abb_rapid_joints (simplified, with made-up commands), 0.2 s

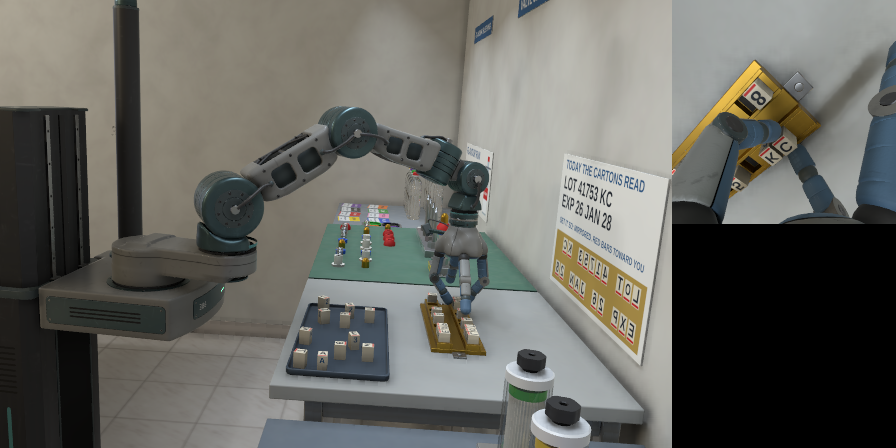R joints 8 -37 51 64 4 66 20, 666 209 38, 0 -3 -100, 100 9 0, 17, tips 0 -17 158, 120 0 142, 0 19 158, -117 0 144. Torso joints 588. Base. Camera 570 -1082 437, -13 97 -19, 99 14 5
MoveAbsJ [7.6,-36.6,51.2,63.5,4.1,66.1,20.3], v10, fine, tool0;
g_MoveTo 17.5;
Set_thumb [0.0,-17.5,157.8];
Set_index [119.6,0.0,142.2];
Set_middle [0.0,19.0,157.7];
Set_ring [-117.2,0.0,143.6];
Set_torso [587.8];
Set_base [0.0,0.0,0.0];

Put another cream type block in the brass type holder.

MoveAbsJ [7.5,-36.6,50.9,63.4,4.2,66.4,20.2], v20, fine, tool0;
g_MoveTo 21.7;
Set_thumb [0.0,-20.5,157.8];
Set_index [119.5,0.0,141.4];
Set_middle [0.0,22.0,157.7];
Set_ring [-115.6,0.0,143.7];
